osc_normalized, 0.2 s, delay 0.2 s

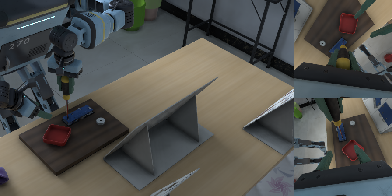R 454 -176 926, 0 70 -71, 100 0 0, 70. L 453 -67 971, 1 0 -100, -86 -51 0, 29. Base. Camera 1439 -730 1895, -52 58 -63, 70 71 8

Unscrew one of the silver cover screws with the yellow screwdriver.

[0.000, 0.000, 0.000, 0.000, 0.000, 0.000, -0.27, -0.003, 0.001, 0.000, 0.012, 0.011, 0.660, 1.00, 0.000, 0.000, 0.000]
